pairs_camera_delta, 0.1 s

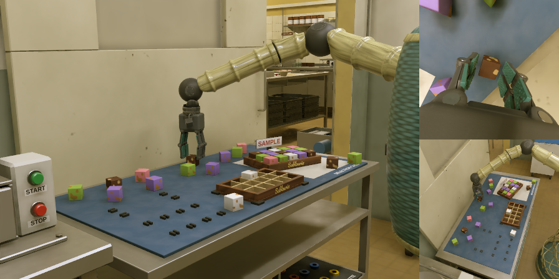R -62 50 1673, 2 98 20, -93 -5 37, 52. Camera 427, -2 -98 -19

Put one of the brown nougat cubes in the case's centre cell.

position x=+0 y=+0 z=+1 grip=-17
